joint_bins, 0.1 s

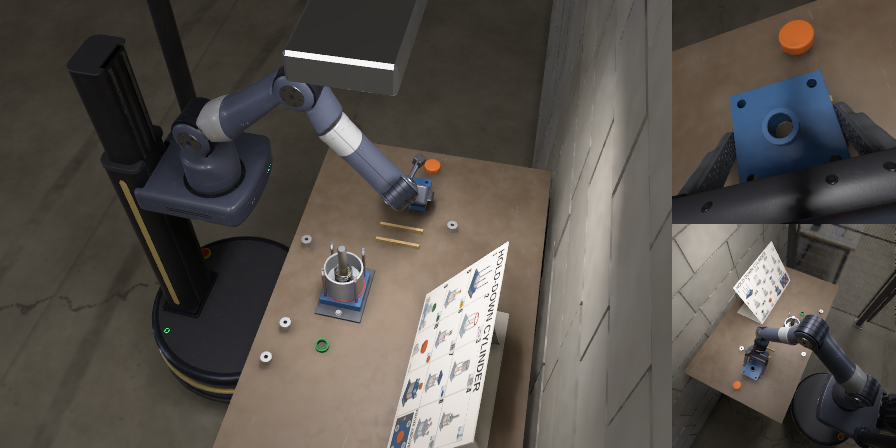R joints 7 58 77 48 62 53, 566 88 33, -1 67 -75, 100 1 0, 100. Torso joints 532. Base. Camera 755 -1036 1345, -21 58 -78, 96 27 -5

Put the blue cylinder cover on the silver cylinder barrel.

128 128 128 128 128 128 194 128 128 128 128
